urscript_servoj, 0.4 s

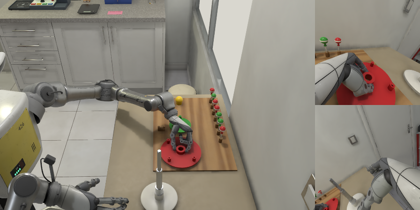R joints 56 65 -20 143 -127 87 -51, 509 -121 258, 43 73 -53, 85 -52 -2, 104, tips 9 -10 133, 25 112 135, 7 113 135, -11 113 131. L joints 26 58 -19 105 79 -51 43, 671 294 37, -2 -71 -70, -100 2 1, 19, tips 15 -28 134, 16 -81 135, 7 -47 79, -11 -44 70. Torso joints 652. Base. Camera 752 -586 986, -16 76 -62, 98 20 0
servoj([0.9709, 1.1320, -0.3492, 2.4980, -2.2206, 1.5200, -0.8817]) # right
rq_move(0) # right
set_thumb([0.009, -0.010, 0.133]) # right
set_index([0.025, 0.112, 0.135]) # right
set_middle([0.007, 0.113, 0.135]) # right
set_ring([-0.011, 0.113, 0.131]) # right
servoj([0.4611, 1.0184, -0.3364, 1.8353, 1.3847, -0.8819, 0.7570]) # left
rq_move(208) # left
set_thumb([0.015, -0.028, 0.134]) # left
set_index([0.016, -0.081, 0.135]) # left
set_middle([0.007, -0.047, 0.079]) # left
set_ring([-0.011, -0.044, 0.070]) # left
set_torso([0.652])
set_base([0.000, 0.000, 0.0000])

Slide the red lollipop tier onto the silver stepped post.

servoj([0.9710, 1.1334, -0.3474, 2.5006, -2.2192, 1.5208, -0.8800]) # right
servoj([0.4914, 1.0520, -0.3182, 1.8892, 1.3694, -0.9178, 0.8529]) # left
rq_move(244) # left
set_thumb([0.016, -0.045, 0.129]) # left
set_index([0.018, -0.062, 0.131]) # left
set_middle([0.007, -0.047, 0.073]) # left
set_ring([-0.011, -0.044, 0.066]) # left
